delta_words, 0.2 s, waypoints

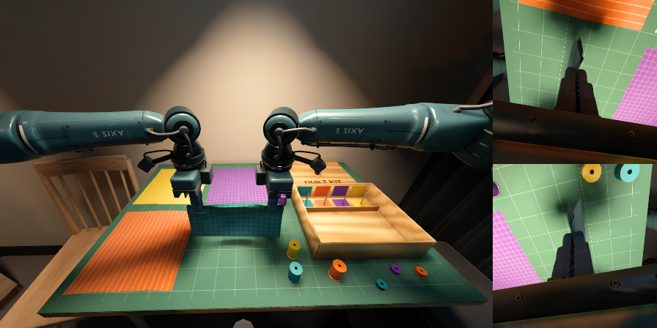R 66 307 306, 0 100 0, 3 0 -100, 2. L -124 306 304, 0 100 -2, 0 2 100, 2. Base. Head -1 31. Camera 1257, 0 52 86, 100 0 0

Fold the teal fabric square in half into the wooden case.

R up 40 away 1 ccw 1 close 2 L up 40 away 1 tipnear 1 cw 1 open 1 B500500500
